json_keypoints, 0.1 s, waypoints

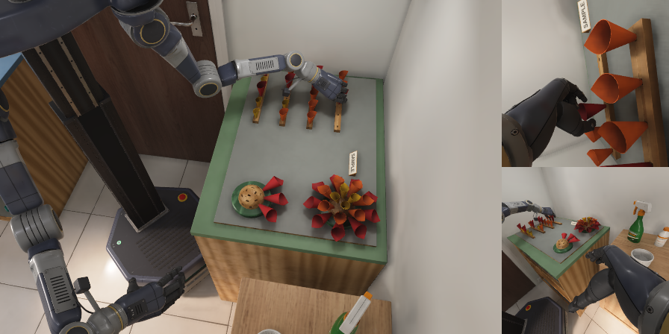R 501 -122 174, -55 42 -72, 52 85 10, 96, tips 15 -12 123, 21 106 124, 4 106 125, -13 107 122, -28 104 102. L 332 753 76, 8 74 -67, -99 12 2, 25, tips 15 -19 124, 15 -75 125, 6 -43 74, -10 -40 66, -22 -40 59. Base. Camera 899 -103 1066, -45 34 -83, 65 76 -5
{"right": {"points": [567.2, -172.9, 260.1, 470.6, -171.6, 168.4, 530.9, -73.1, 179.5], "thumb": [14.9, -12.0, 123.1], "index": [21.1, 105.6, 124.2], "middle": [4.0, 106.3, 125.3], "ring": [-12.5, 106.7, 121.6], "little": [-28.1, 104.3, 102.2]}, "left": {"points": [323.1, 664.0, 155.9, 309.7, 755.3, 76.0, 354.7, 749.9, 75.1], "thumb": [14.9, -18.9, 123.9], "index": [15.1, -75.0, 125.4], "middle": [6.3, -43.4, 74.1], "ring": [-9.9, -40.0, 65.8], "little": [-21.6, -39.6, 59.3]}, "base": [0.0, 0.0, 0.000]}

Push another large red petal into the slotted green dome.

{"right": {"points": [567.1, -173.1, 260.1, 470.4, -171.7, 168.4, 530.8, -73.2, 179.7]}, "left": {"points": [324.1, 667.7, 153.5, 310.7, 759.1, 73.5, 355.4, 753.7, 72.6], "index": [15.1, -74.9, 125.3], "middle": [6.3, -43.5, 74.1], "ring": [-9.9, -39.9, 65.7], "little": [-20.9, -39.7, 58.7]}, "base": [-0.3, 0.1, 0.000]}
